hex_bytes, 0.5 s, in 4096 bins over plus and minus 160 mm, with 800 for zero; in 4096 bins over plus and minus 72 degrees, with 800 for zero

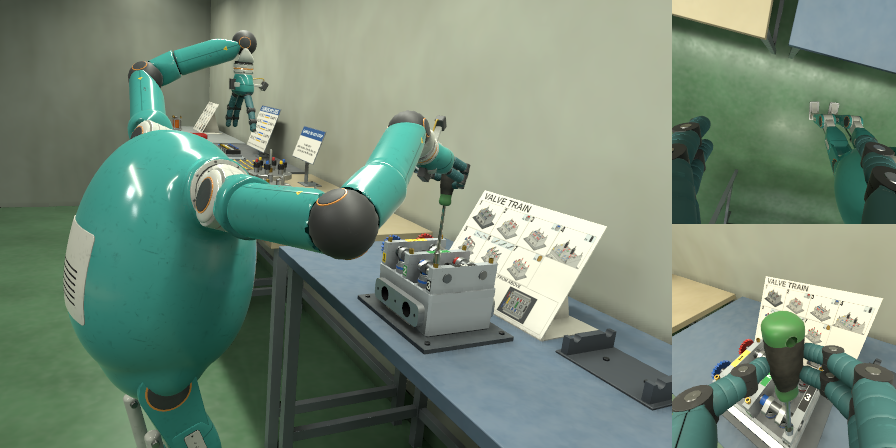R 243 176 1171, 48 44 76, 85 -1 -53, 25, tips 0 -20 144, 12 23 147, -12 21 146. L -273 145 1736, 0 100 0, 56 0 -83, 126, tips 0 75 145, 12 -74 147, -12 -74 147. Base. Camera 1400, 2 24 97, 100 -7 0

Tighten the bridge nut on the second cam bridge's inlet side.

7E97F77C784F82D7D4EB28007EA8118007F27FA8007F17FA800800800800800800000800800800800800800800800800800800800
